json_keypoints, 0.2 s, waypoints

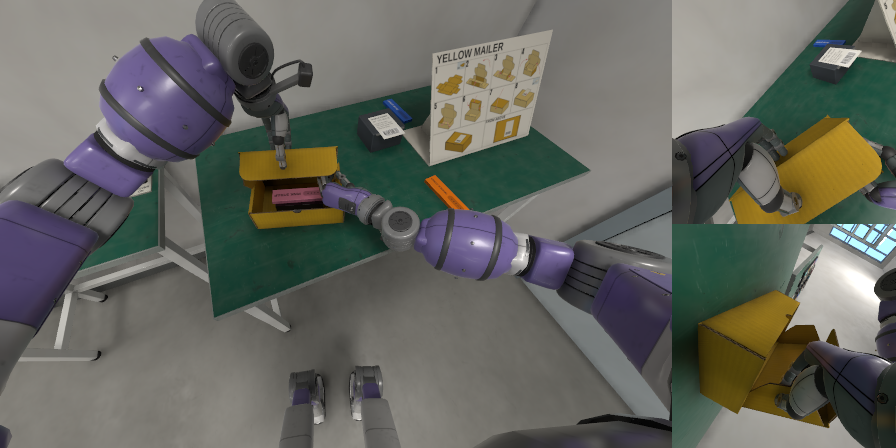R 537 -31 903, 99 3 -14, -3 100 0, 0, tips 16 42 122, 20 55 125, 4 55 125, -13 54 123. L 533 81 977, -29 0 -96, -96 -1 29, 57, tips 15 -11 124, 21 -83 125, 4 -83 125, -13 -84 121. Base. Head -4 59. Camera 147 -5 1316, 52 -4 -86, -7 -100 0
{"right": {"points": [418.3, -34.3, 919.5, 537.4, -40.8, 902.9, 536.8, -20.8, 902.9], "thumb": [15.9, 41.7, 122.5], "index": [20.1, 55.5, 125.0], "middle": [4.1, 55.2, 124.6], "ring": [-13.0, 54.0, 122.8]}, "left": {"points": [568.4, 81.2, 1092.0, 496.9, 80.5, 988.4, 570.1, 81.6, 966.1], "thumb": [14.9, -11.4, 124.1], "index": [20.9, -82.5, 125.2], "middle": [4.1, -83.3, 125.2], "ring": [-12.6, -83.8, 121.4]}, "base": [0.0, 0.0, 0.000], "head": [-0.069, 1.028]}

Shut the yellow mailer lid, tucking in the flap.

{"right": {"points": [412.6, -36.9, 919.0, 531.6, -43.5, 902.0, 531.1, -23.5, 902.1], "thumb": [16.3, 41.7, 121.6], "index": [20.2, 56.5, 125.0], "middle": [4.1, 56.2, 124.6], "ring": [-12.0, 55.0, 122.8]}, "left": {"points": [568.0, 81.4, 1092.4, 496.8, 80.8, 988.4, 570.7, 81.8, 966.4], "thumb": [14.9, -9.6, 124.0], "index": [20.9, -82.7, 125.2], "middle": [4.1, -83.5, 125.0], "ring": [-12.6, -83.6, 121.4]}, "base": [0.2, 0.2, 0.000]}
